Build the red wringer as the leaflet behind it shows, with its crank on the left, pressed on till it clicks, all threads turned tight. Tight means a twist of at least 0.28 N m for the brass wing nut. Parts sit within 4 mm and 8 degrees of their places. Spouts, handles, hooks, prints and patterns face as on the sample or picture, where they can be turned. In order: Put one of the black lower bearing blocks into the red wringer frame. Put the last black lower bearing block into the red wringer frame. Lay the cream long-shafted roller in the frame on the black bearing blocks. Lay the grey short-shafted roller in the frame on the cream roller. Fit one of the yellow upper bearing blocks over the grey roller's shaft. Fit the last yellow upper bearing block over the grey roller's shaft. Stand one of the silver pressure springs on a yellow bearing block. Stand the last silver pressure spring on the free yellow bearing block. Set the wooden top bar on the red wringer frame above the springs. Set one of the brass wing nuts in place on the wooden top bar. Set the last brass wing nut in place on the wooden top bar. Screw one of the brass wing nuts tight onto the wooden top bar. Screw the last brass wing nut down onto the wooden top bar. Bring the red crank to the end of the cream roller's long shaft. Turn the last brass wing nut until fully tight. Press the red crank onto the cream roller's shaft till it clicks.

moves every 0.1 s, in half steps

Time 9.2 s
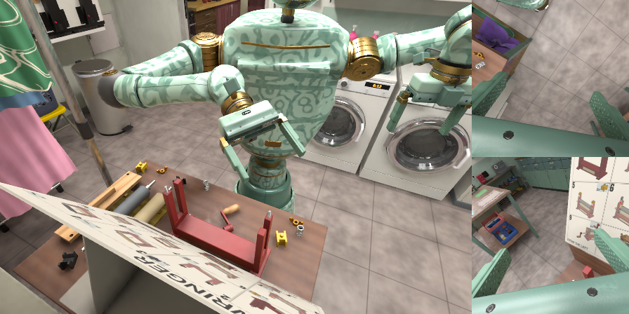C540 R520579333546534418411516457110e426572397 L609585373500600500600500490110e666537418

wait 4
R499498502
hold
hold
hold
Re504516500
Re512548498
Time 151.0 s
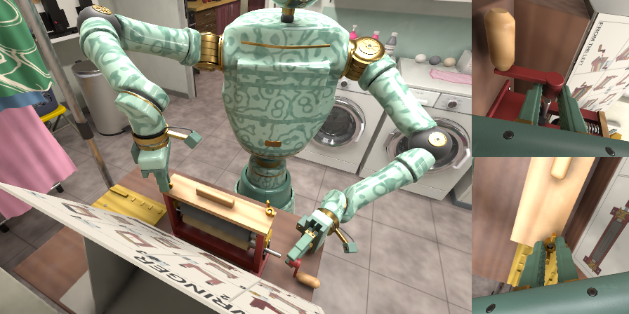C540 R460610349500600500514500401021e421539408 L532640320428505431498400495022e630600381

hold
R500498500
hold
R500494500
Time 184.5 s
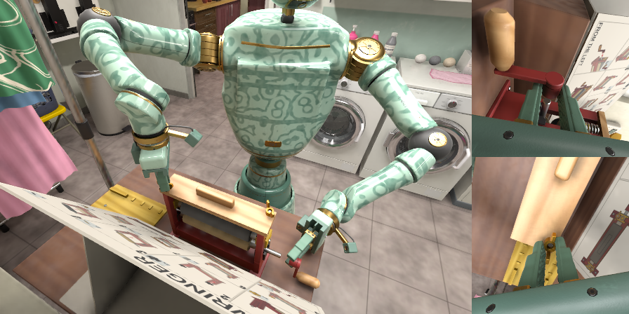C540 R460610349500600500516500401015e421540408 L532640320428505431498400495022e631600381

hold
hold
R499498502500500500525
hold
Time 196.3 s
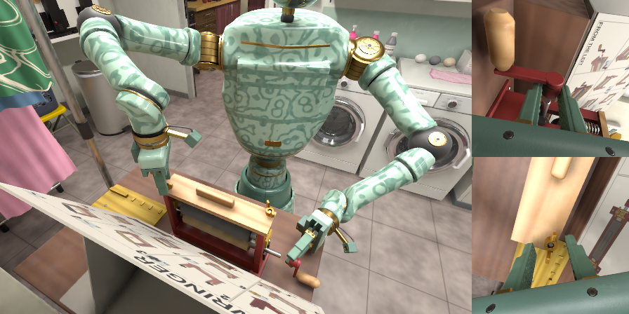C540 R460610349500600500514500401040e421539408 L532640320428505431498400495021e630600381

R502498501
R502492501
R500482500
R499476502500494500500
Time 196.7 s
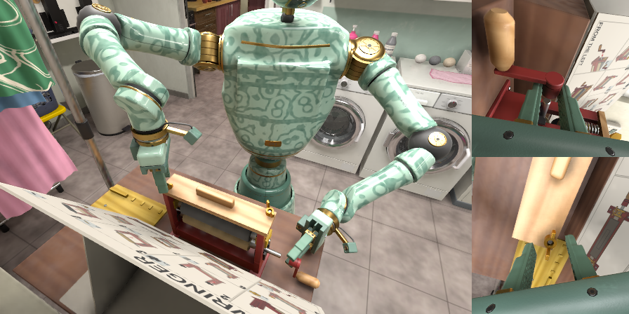C540 R460607349500600500514499401040e421538408 L532640320428505431498400495021e630600381

R501476503500486500500
R500494500500484500500
R500516500500486500500
R499524502500492500500
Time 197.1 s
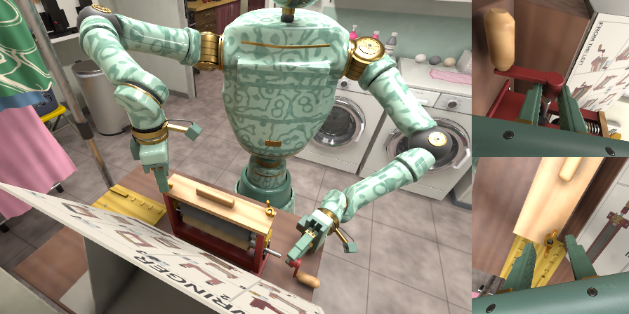C540 R460608349500600500525500403040e421539409 L532640320428505431498400495021e630600381

R501520503
hold
R500502500
R500500500
R502500501500500500460
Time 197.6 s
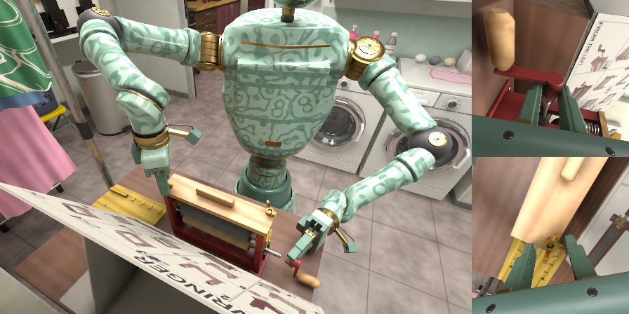C540 R460610349500600500525500403040e420540408 L532640320428505431498400495021e630600381

hold
R499498502
hold
hold
hold
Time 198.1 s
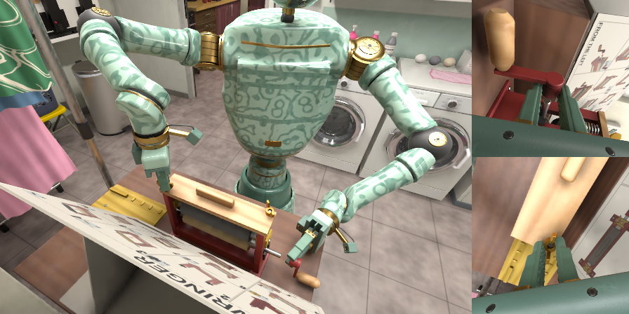C540 R460610349500600500525500403015e420540408 L533640320428505431498400495021e630600381

R499498502500506500500
R499498502500520500500
R499498502500522500500
R499498502500512500500
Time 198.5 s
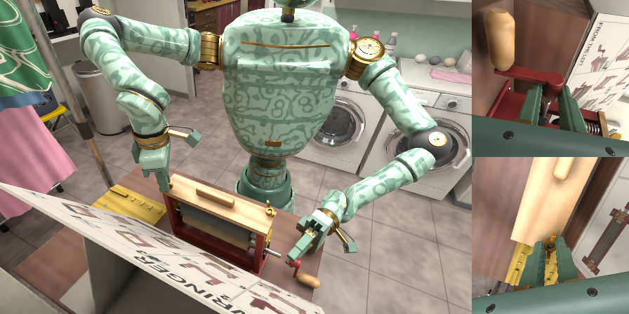C540 R460610349500600500515500401015e421539408 L532640320428505431498400495021e630600381

hold
hold
R499498502500500500525
hold
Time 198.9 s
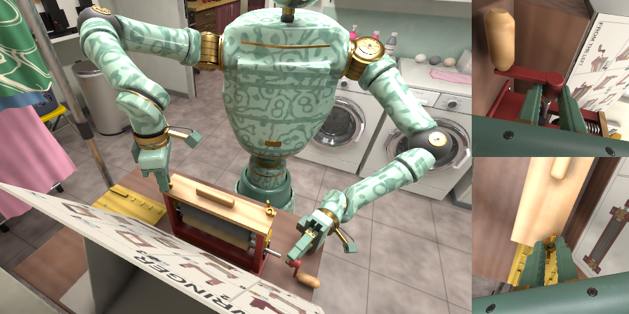C540 R460610349500600500513500401030e421539408 L532640320428505431498400495021e630600381

hold
hold
R502494501
R502488501
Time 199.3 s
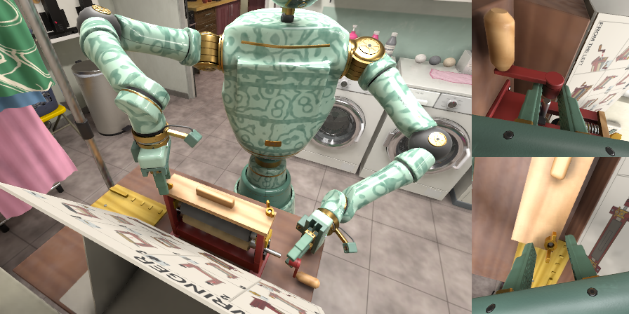C540 R460609349500600500513500401040e421539408 L532640320428505431498400495021e630600381

R500480500500496500500
R499474502500490500500
R499484502500484500500
R501506503500484500500
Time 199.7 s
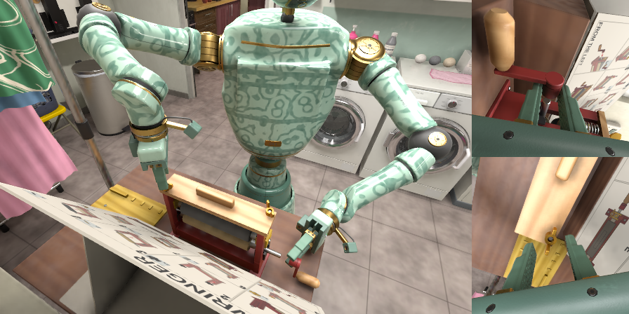C540 R460605349500600500520500402040e421538409 L532640320428505431498400495021e630600381

R502520501500488500500
R500522500
R499516502
R499506502
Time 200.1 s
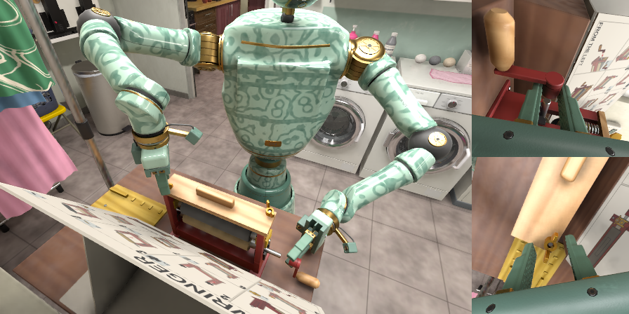C540 R460610349500600500526500403040e420540408 L532640320428505431498400495021e630600381

hold
R502498501500500500460
hold
hold
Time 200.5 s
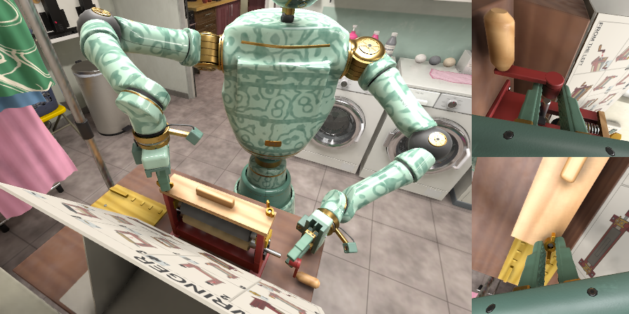C540 R461610349500600500526500403015e420540408 L532640320428505431498400495021e630600381

hold
hold
hold
R499500502500502500500
R499500502500514500500
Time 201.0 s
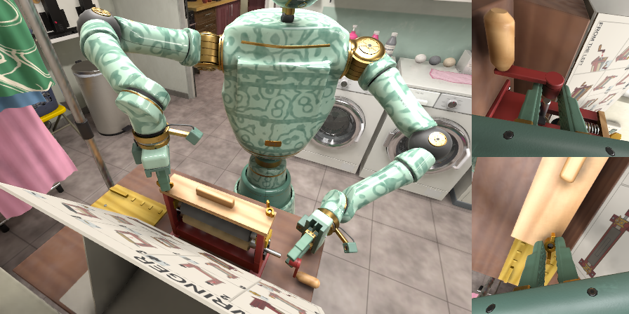C540 R461610349500600500525500403015e420540408 L532640320428505431498400495021e630600381

R499500502500524500500
R499500502500518500500
hold
hold
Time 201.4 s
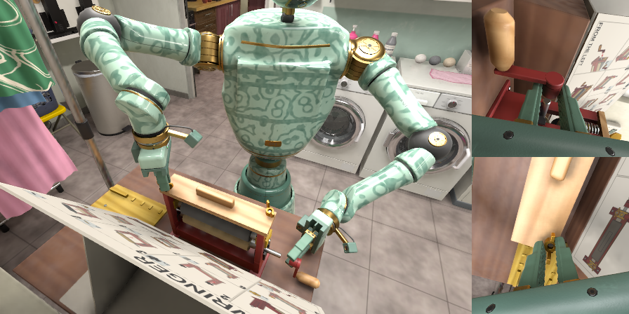C540 R461610349501600500513500401015e421539408 L532640320428505431498400495021e630600381

R499500502500500500525
hold
hold
hold
R500496500
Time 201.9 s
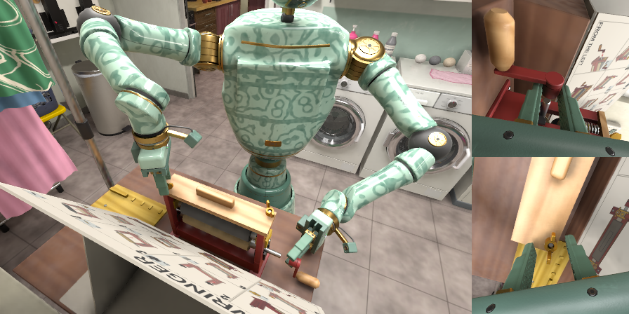C540 R460610349501600500513500401040e420539408 L532640320428505431498400495021e630600381

R500490500
R500482500500498500500
R499476502500492500500
R501476503500486500500
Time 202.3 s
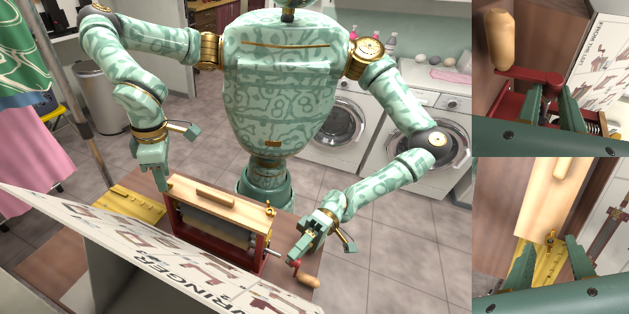C540 R460606349501600500516500401040e421538409 L532640320428505431498400495021e630600381

R502496501500484500500
R500516500500486500500
R499522502500492500500
R499518502
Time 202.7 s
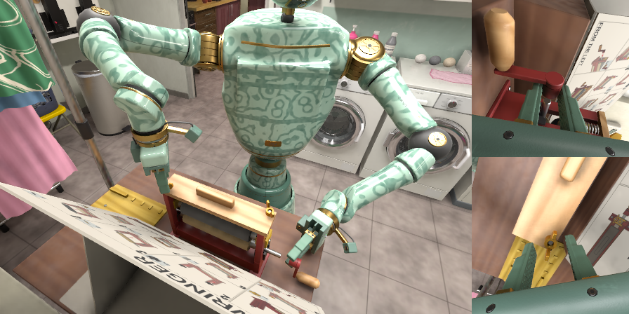C540 R460608349501600500525500403040e420540408 L532640320428505431498400495021e630600381

R502510501
hold
hold
R499498502500500500460
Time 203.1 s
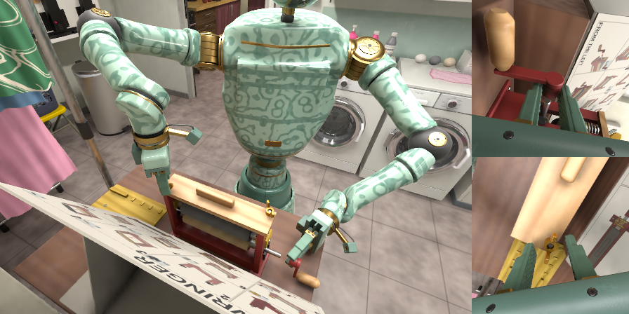C540 R461610349500600500525500403040e420540408 L532640320428505431498400495021e630600381

hold
hold
hold
hold
hold
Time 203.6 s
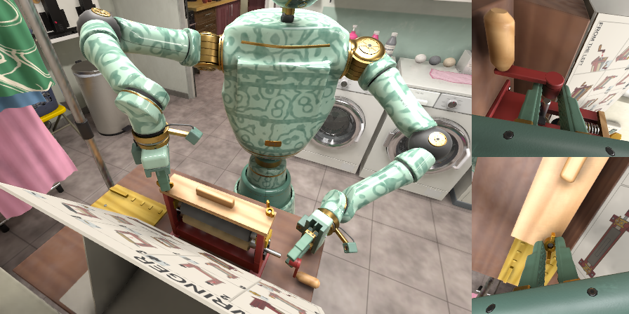C540 R460610349501600500525500403015e420540408 L532640320428505431498400495021e630600381

R499500502500502500500
R499500502500514500500
R499500502500524500500
R499500502500516500500
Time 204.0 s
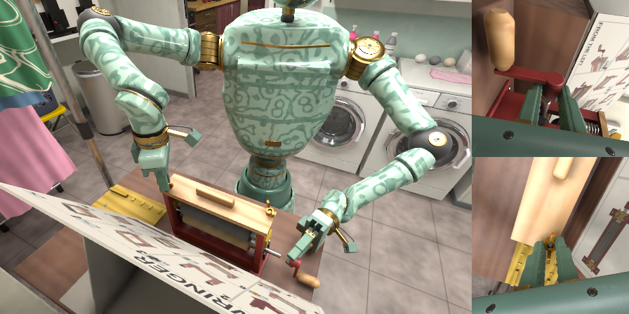C540 R460610349501600500516499401015e420540408 L533640320428505431498400495021e630600381

hold
hold
R499500502501500503525
hold
R499500502500500500500
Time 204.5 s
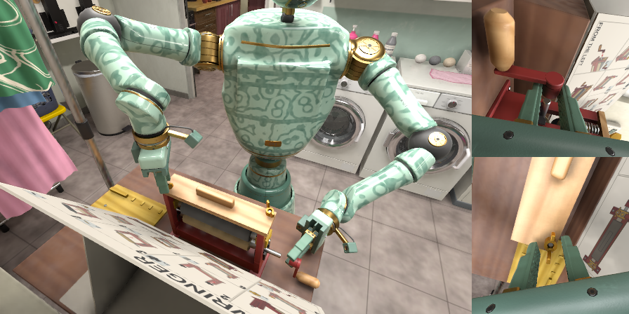C540 R460610349500600500514500401030e421539408 L532640320428505431498400495021e630600381

hold
R502494501
R502486501
R500478500500498500500
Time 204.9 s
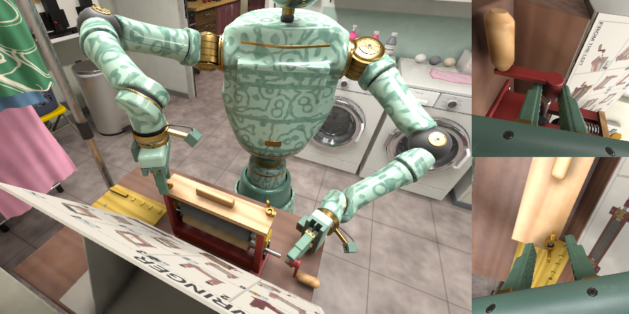C540 R460609349500600500514500401040e421539408 L532640320428505431498400495021e630600381

R500472500500490500500
R501484503500484500500
R501506503500484500500
R499520502500488500500
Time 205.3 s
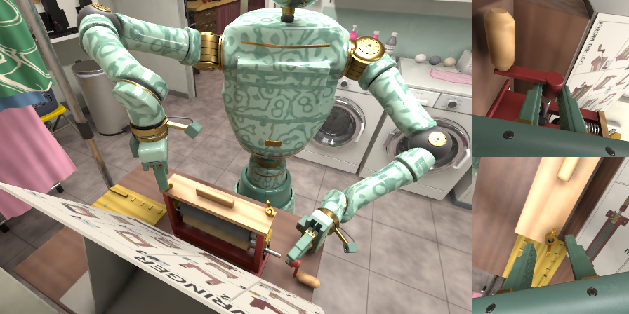C540 R461606349500600500523500403040e420539409 L532640320428505431498400495021e630600381

R500522500
R500516500
hold
hold
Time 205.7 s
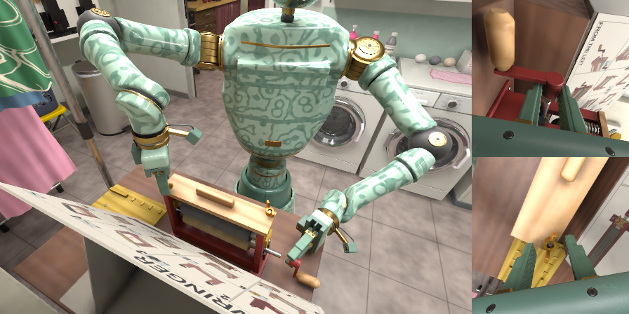C540 R460610349500600500526500403040e420541408 L532640320428505431498400495021e630600381

R501498503500500500460
hold
hold
R499500502
